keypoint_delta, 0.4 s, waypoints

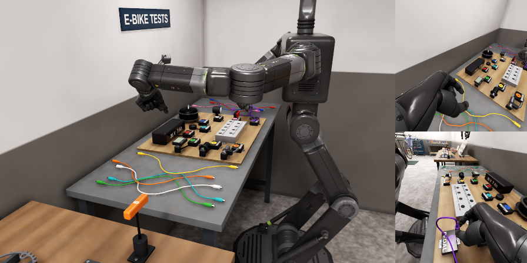R 287 508 1672, 34 85 -41, -76 0 -65, 0, tips 14 38 124, 17 58 126, 7 45 63, -10 43 56, -22 41 51. L -133 306 1048, 45 82 36, 62 0 -78, 10, tips 15 -29 125, 15 -64 126, 6 -44 74, -10 -40 66, -21 -39 60. Base. Camera 1421, -1 35 94, 100 2 0

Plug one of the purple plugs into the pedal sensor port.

R506514509505489483505487483t505530485i503472486m500500500r500499500l500500500 L500500500503500496497500503t500500500i499500500m500500500l501500500 B500500500
